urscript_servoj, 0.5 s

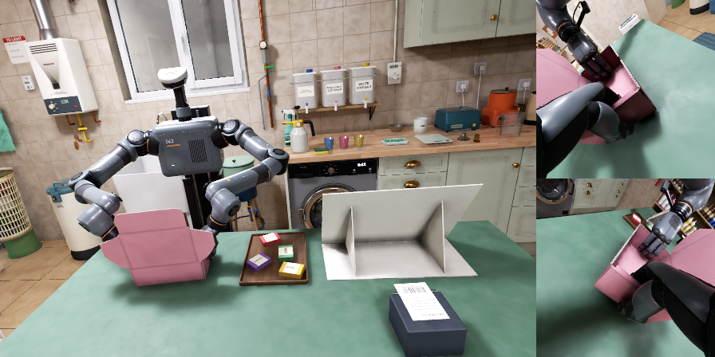R joints 50 49 -49 91 94 -68 -49, 586 -114 30, 1 -3 -100, 2 100 -3, 8, tips 17 37 122, 25 62 125, 6 62 124, -14 62 121. L joints 52 49 -51 90 96 -68 -49, 585 111 28, -1 4 -100, -1 100 4, 8, tips 17 -36 123, 25 -61 125, 6 -61 122, -14 -62 120. Torso joints 660. Base. Camera 1459 337 614, -94 1 -35, 5 99 -10
servoj([0.8767, 0.8507, -0.8555, 1.5845, 1.6410, -1.1951, -0.8569]) # right
rq_move(233) # right
set_thumb([0.017, 0.037, 0.122]) # right
set_index([0.025, 0.062, 0.125]) # right
set_middle([0.006, 0.062, 0.124]) # right
set_ring([-0.014, 0.062, 0.121]) # right
servoj([0.9050, 0.8584, -0.8963, 1.5770, 1.6689, -1.1805, -0.8540]) # left
rq_move(233) # left
set_thumb([0.017, -0.036, 0.123]) # left
set_index([0.025, -0.061, 0.125]) # left
set_middle([0.006, -0.061, 0.122]) # left
set_ring([-0.014, -0.062, 0.120]) # left
set_torso([0.660])
set_base([0.000, 0.000, 0.0000])

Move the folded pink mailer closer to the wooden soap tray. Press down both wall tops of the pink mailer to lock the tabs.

servoj([0.8787, 0.8494, -0.8551, 1.5832, 1.6440, -1.2002, -0.8633]) # right
rq_move(221) # right
set_thumb([0.017, 0.034, 0.122]) # right
set_index([0.025, 0.065, 0.124]) # right
set_middle([0.006, 0.063, 0.124]) # right
set_ring([-0.014, 0.065, 0.121]) # right
servoj([0.9062, 0.8582, -0.8956, 1.5763, 1.6690, -1.1814, -0.8532]) # left
rq_move(217) # left
set_thumb([0.017, -0.032, 0.123]) # left
set_index([0.025, -0.064, 0.125]) # left
set_middle([0.006, -0.063, 0.122]) # left
set_ring([-0.014, -0.063, 0.120]) # left
set_base([0.000, 0.000, -0.0002])
